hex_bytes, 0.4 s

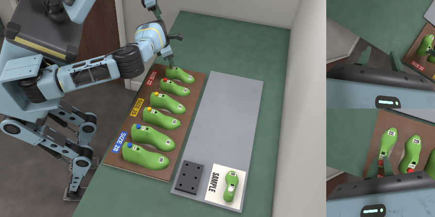R 40 1001 1190, 34 94 7, 21 0 -98, 17. L -19 911 1445, 42 91 2, 4 0 -100, 53. Base. Camera 1099, 0 74 67, 100 0 0

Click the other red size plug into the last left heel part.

7BE7FD896800800800FFF80080080080080080084D800800800
